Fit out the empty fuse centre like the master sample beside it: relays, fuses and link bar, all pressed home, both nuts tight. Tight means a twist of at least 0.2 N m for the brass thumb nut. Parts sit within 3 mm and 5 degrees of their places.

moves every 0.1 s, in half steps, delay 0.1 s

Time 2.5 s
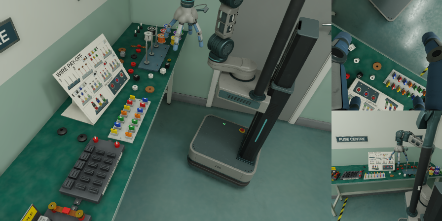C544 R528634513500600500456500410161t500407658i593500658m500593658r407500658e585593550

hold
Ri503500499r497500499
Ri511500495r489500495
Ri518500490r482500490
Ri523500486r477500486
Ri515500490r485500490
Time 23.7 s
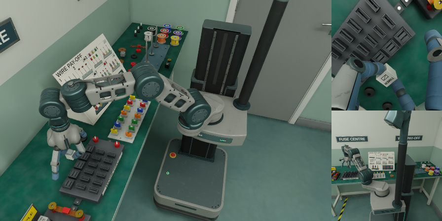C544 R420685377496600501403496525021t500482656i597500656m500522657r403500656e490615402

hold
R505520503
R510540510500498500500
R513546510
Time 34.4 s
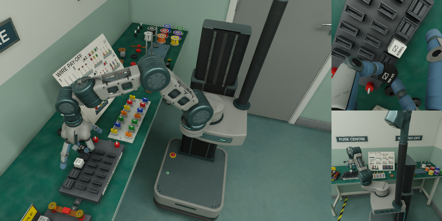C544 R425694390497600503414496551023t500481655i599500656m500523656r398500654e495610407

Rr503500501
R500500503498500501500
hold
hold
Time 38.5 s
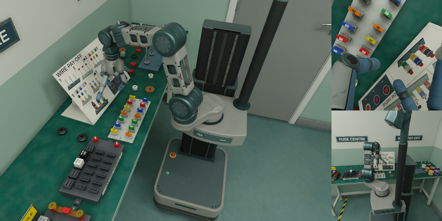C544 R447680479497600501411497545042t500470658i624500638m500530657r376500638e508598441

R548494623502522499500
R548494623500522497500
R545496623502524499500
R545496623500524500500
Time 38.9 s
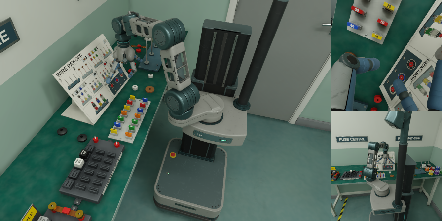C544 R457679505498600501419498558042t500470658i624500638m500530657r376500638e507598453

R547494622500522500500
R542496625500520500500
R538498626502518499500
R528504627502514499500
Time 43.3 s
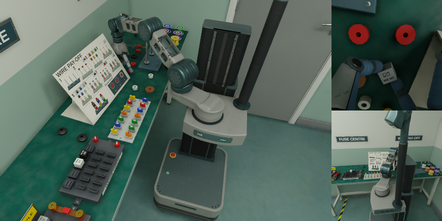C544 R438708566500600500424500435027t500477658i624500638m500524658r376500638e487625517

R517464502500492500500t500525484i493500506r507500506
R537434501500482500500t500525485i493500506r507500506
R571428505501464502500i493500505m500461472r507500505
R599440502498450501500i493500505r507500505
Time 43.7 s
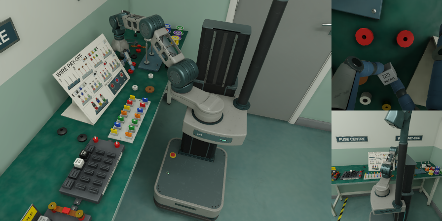C544 R441702566500600500428500431023t500480656i616500645m500522657r384500645e491620516

R608448485497456500500
R596454456497474500500i493500504r507500504
R555468415499512498500
R514482386499546498500i494500503r506500503
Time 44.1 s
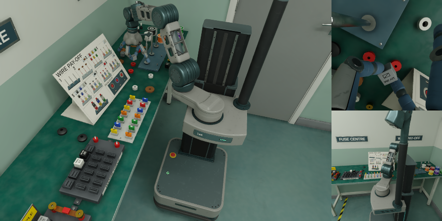C544 R461690563499600500450499413023t500480656i609500650m500522657r391500650e506605509

R485494373499566498500t500524486i494500503r506500503e512468410
R477498370499572498500i493500503r506500503
R475500371497574500500i494500503r506500503
R473500370497574500500
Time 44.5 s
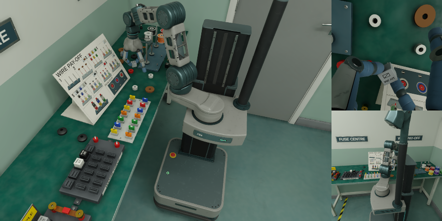C544 R462688538499600500420499440023t500480656i602500654m500522657r398500654e510597490

R474500372497572500500
R475498374498568501500
R474498372498554501500
R472500373500534500500
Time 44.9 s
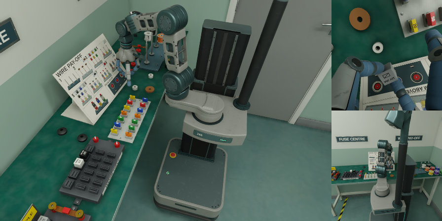C544 R456688511498600500401498488023t500480656i598500656m500522657r402500655e511595472

R472502376499510498500
R472504376497490500500
R472504376498470501500
R469504376498458501500t500524487m500460471
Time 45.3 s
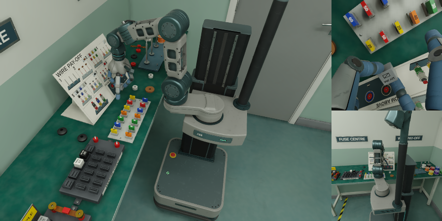C544 R450689485498600500400498500023t500480656i598500656m500522657r402500656e512594459

R468506374498450501500
R469506376498450501500
R469504376498452501500
R469504376498456501500
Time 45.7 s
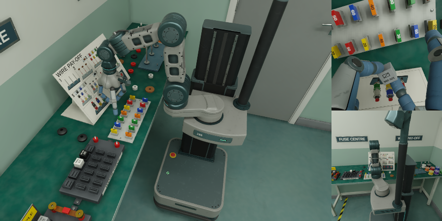C544 R444690459497600499406497467023t500480656i598500656m500522657r402500656e510594450

R468504377498472501500
R468504377
R468504377498514501500
R466502378498534501500
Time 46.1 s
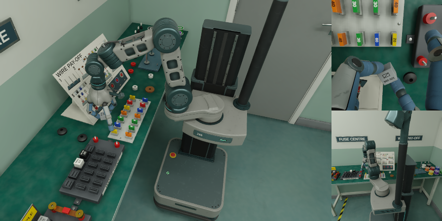C544 R437691433497600498415497448023t500480656i598500656m500522657r402500656e504596441

R467502383500552503500
R469504391500560503500
R476512416498550501500
R483520444498534501500
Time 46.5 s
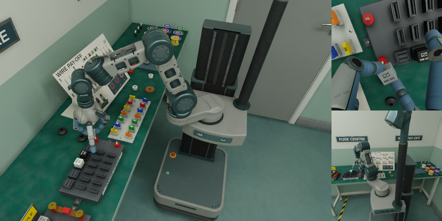C544 R430691408496600500402496479023t500480656i598500656m500522657r402500656e497600427

R491518473498518501500
R498510491
hold
hold
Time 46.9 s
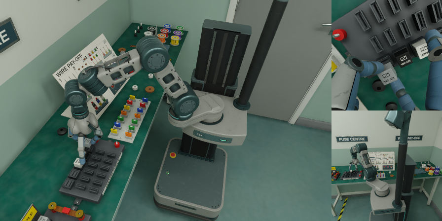C544 R428695400496600500400496495023t500480656i598500656m500522657r402500656e494602422

R498500501
hold
hold
R503506500502500499500t500528483m500455464
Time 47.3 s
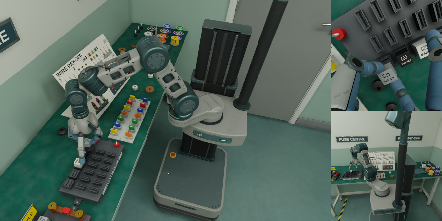C544 R427695401496600500400496494023t500480656i598500656m500522657r402500656e494602422

R503512500t500529482m500454462
R502518499502500499500m500454461
R500520500
R501524502
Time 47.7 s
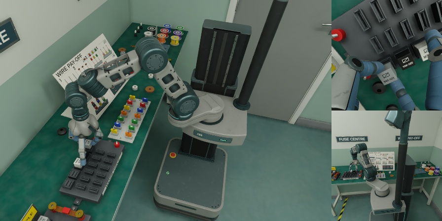C544 R428698401497600501400497495023t500480656i598500656m500521656r402500656e493603422

R501528502
R500530500
R500534500
R500532500t500531480m500456465
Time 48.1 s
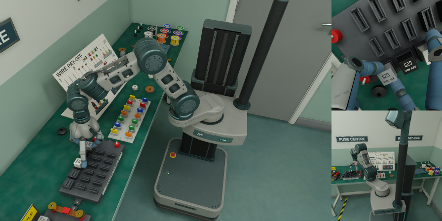C544 R428701401496600500400496495022t500480656i598500656m500521656r402500656e491604421

R500530500502500499500
hold
hold
R500510500t500524486m500464476
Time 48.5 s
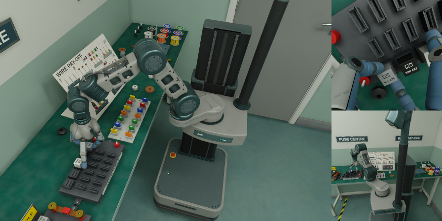C544 R428702401496600501400496495022t500480655i598500656m500521656r402500656e491604421

R500500500t500508496m500487494
R500498500t500499500m500501500
R500498500t500497500m500503500
Rt500497500m500503500
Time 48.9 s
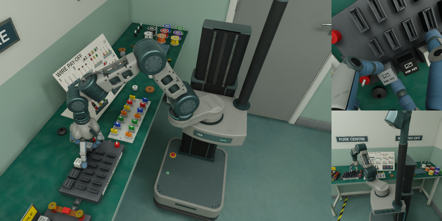C544 R428702401496600501400497495027t500478656i598500656m500524657r402500656e491604421

R498494501t500500499m500499499e499496508
R501464504t500496500i505500498m500503500r495500498
R507432512500504500500t500495501i514500492m500505500r486500492
R527428540500512500500t500494502i517500490m500505501r483500490
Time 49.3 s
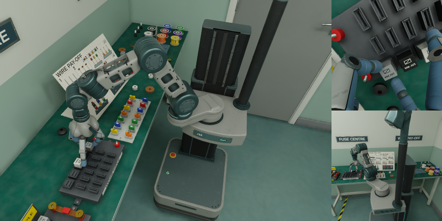C544 R428697401496600501400496495032t500475656i600500655m500526656r400500655e492603422

R546448573500520500500i516500490m500504501r483500488
R558476597499528498500i513500490r487500490
R563494603500530497500t500499500i510500492r491500492
R566504604500532497500t500499500r494500495
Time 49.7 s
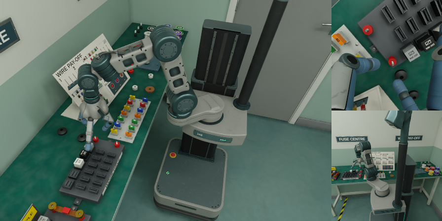C544 R438688417496600501401496511041t500470657i619500643m500530657r381500642e504597430

R565504607500532497500
R565504607500530497500i502500498
R565504607500530497500
R565504607500532497500
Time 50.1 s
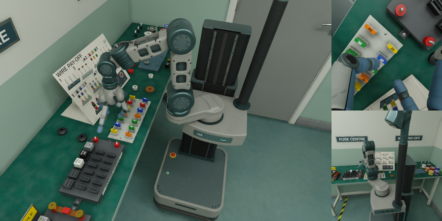C544 R451688439497600501405497532042t500469657i623500639m500530657r376500638e517593438

R565504607500532497500
R564504605500530497500e545504520
R564504605500530497500e541506519
R565504607500532497500e531506513
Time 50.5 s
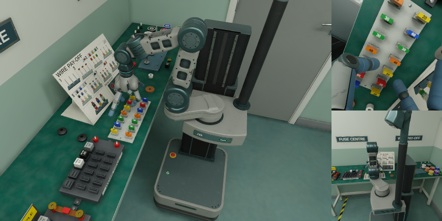C544 R465689461498600501415498553042t500469657i624500638m500530657r376500638e528594442

R565504607500532497500
R564504605502530499500
R564504605500530500500
R564502605499532498500e486500511
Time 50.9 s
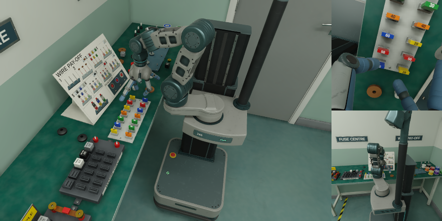C544 R479690483499600501429499570042t500469657i624500638m500530657r376500638e533595445

R564502605500532497500e463494512
R562504599500530497500e451490519
R557504593502526499500e453490531
R547502578502522499500
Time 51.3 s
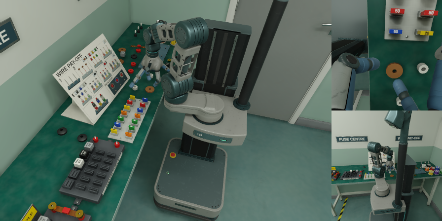C544 R492691504499600499446500584042t500469657i624500638m500530657r376500638e527594448

R535502559502516499500
R519500533502510499500
hold
R500500500
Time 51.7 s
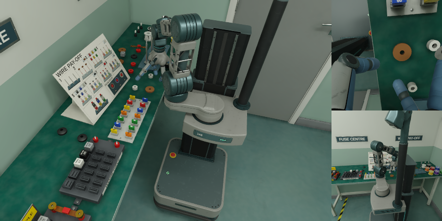C544 R499691515500600500455500590042t500469657i624500638m500530657r376500638e523594455

hold
hold
B497500500
B488500500
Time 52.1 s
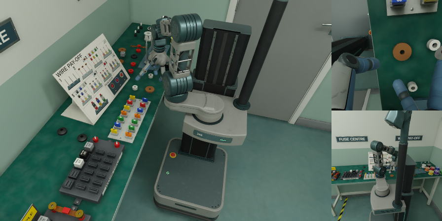C544 R499691515500600500455500590042t500469657i624500638m500530657r376500638e523594455

B476500501
B464500501
B453500502
B445500502
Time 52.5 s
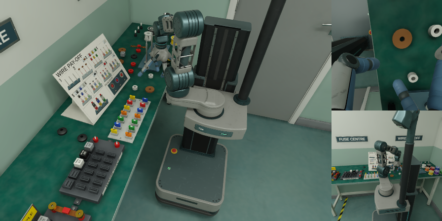C544 R502691526500600500455500589042t500469657i624500638m500530657r376500638e526594464

B440500502
B438500502
B438500503
B441500503
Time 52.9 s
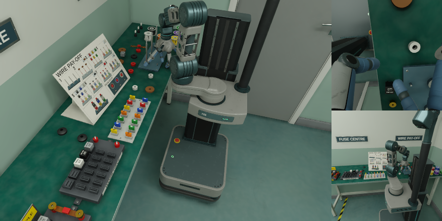C544 R508691552500600500455500589042t500469657i624500638m500530657r376500638e532594489

B447500502
B456500501
B466500501
B478500501
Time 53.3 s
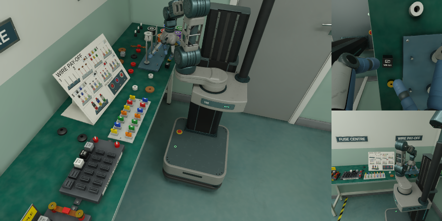C544 R513691573500600500454500589042t500469657i624500638m500530657r376500638e538594511

B490500500
hold
hold
hold
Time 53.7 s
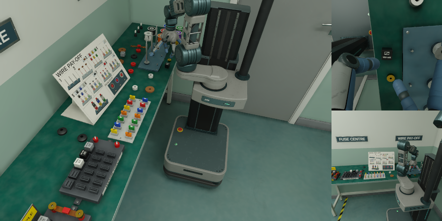C544 R514691576500600500454500589042t500469657i624500638m500530657r376500638e539594517

hold
R497526493500528500500
R493552485500552500500
R493564482500556500500e471500518
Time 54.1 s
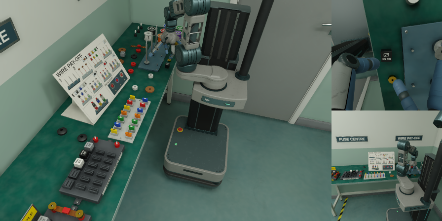C544 R514695576500600500466500594042t500469657i624500638m500530657r376500638e539593518

R496560485500546500500e468502518
R497550490501528502500e477506519
R499538498t500505500m500495500e485506517
R500522500
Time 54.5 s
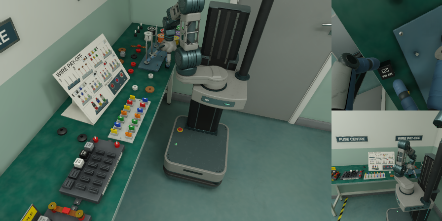C544 R513706573500600500494500600042t500469657i624500638m500530657r376500638e533594522

R499510498m500495500
Rt500505500m500495500
Rm500495500
Rt500505500m500495500
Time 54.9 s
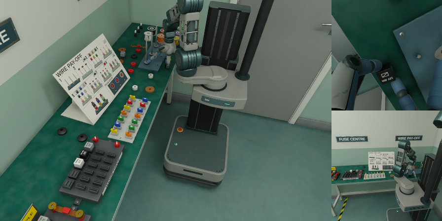C544 R513709573500600500493500600030t500476657i624500638m500525658r376500638e532594524

Rt500505498m500492497
Rt500515492i497500503m500476487r505500504
R500494497t500524485i494500505m500463475r507500506
R493468485500496500500t500525484i493500506m500461471
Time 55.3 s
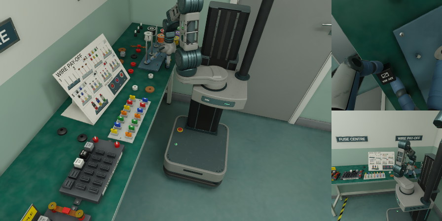C544 R513708573500600500493500600025t500479656i623500639m500522657r378500640e532594523

R481444467500490500500i493500506m500460472r507500505
R463450435500478500500t500524486i493500505r507500505
R447472406500468500500i493500505r507500505
R439486390500464500500i493500505r507500505
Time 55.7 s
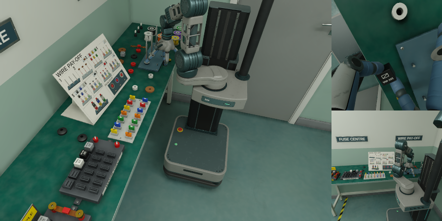C544 R507700563499600500482499598023t500480655i614500647m500522657r387500646e535593513

R438488388500464500500i493500505r507500505
R438488388500464500500t500523487i493500505r507500504
R436486389500464500500i496500502r507500504
R436486389500464500500i499500500r506500503
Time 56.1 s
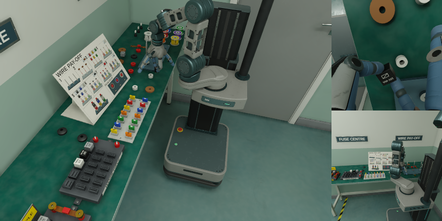C544 R494697540500600501457499590023t500480655i606500652m500522657r395500652e540593500

R439488390500464500500i502500499r506500503
R438488391500464503500i497500501r505500502
R439486390500464503500
R439486390498464501500i498500501r502500501
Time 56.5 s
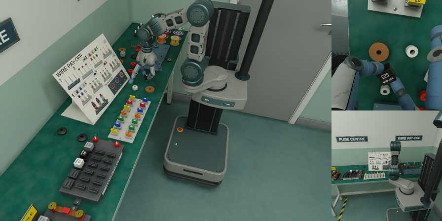C544 R481694517499600502435498576023t500480655i605500653m500522657r401500655e540593494

R438486391498464501500i496500502m500460472
R438488391498464501500i495500502
R438486391500464503500i496500502
R439486390500464503500i497500501m500460471
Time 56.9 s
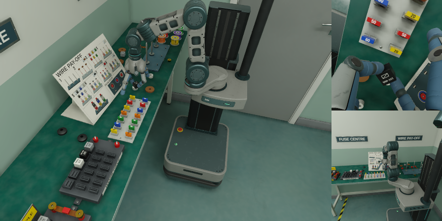C544 R468691494499600502418498557023t500480655i600500655m500522657r402500656e535594490

R436486389500464503500
R438488391498464501500
R438488391498464501500
R439488390500464503500
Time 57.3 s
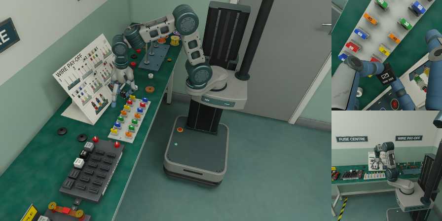C544 R455689470498600501406497533023t500480655i598500655m500522657r402500656e524598483

R439488390500464503500
R440488394500464503500
R443488404498468501500
R453490420498474501500
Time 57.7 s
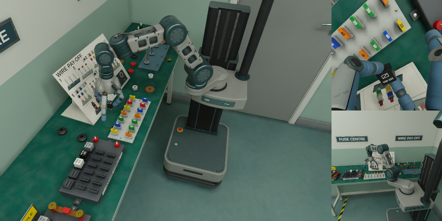C544 R442686448497600501400497508023t500480655i598500655m500522657r402500656e512605474

R464492439497480503500
R480494465497488503500
hold
hold
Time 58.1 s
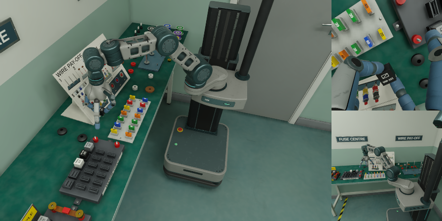C544 R436685437496600500400496495023t500480655i598500655m500522657r402500656e504614468

hold
hold
R498500501
B506500501
B517500501
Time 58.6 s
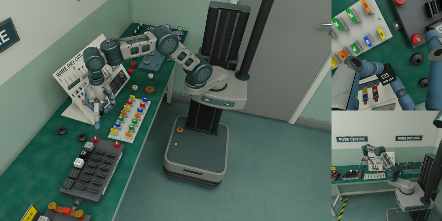C544 R436685437496600499400496495023t500480655i598500655m500522657r402500656e504613468

B530500500
B541500500
B550500499
B557500499
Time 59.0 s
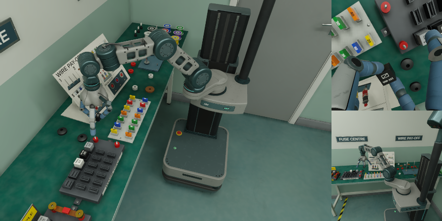C544 R433685425496600499400496495023t500480655i598500655m500522657r402500656e501613456

B561500499
B563500500
B563500500
B561500500
